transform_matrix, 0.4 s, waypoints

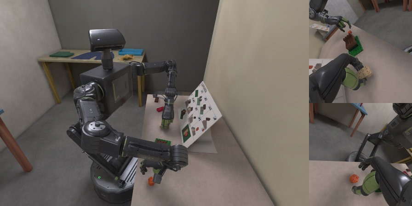R 453 -330 54, 0 -1 -100, -97 25 0, 62, tips 15 9 125, 24 85 125, 6 85 125, -10 40 66, -21 39 60. L 383 57 28, 1 0 -100, -21 98 0, 26, tips 15 -24 124, 23 -66 125, 6 -65 126, -10 -43 56, -22 -42 51. Base. Camera 607 -697 680, -32 79 -52, 92 39 2
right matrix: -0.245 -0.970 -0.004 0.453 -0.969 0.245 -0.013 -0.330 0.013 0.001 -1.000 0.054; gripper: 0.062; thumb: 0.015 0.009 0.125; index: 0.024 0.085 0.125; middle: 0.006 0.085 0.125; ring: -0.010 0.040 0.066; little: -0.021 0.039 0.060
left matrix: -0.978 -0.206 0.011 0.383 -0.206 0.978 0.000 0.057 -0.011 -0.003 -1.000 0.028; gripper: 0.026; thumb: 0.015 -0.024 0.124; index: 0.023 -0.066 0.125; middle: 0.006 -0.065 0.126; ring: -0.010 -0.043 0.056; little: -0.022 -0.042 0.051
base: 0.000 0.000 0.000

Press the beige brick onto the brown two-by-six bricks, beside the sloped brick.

right thumb: 0.015 0.008 0.125; middle: 0.006 0.086 0.125
left matrix: -0.978 -0.206 0.011 0.384 -0.206 0.978 0.000 0.057 -0.011 -0.002 -1.000 0.022; gripper: 0.012; thumb: 0.017 -0.045 0.118; index: 0.022 -0.056 0.122; middle: 0.005 -0.054 0.121; ring: -0.010 -0.042 0.056
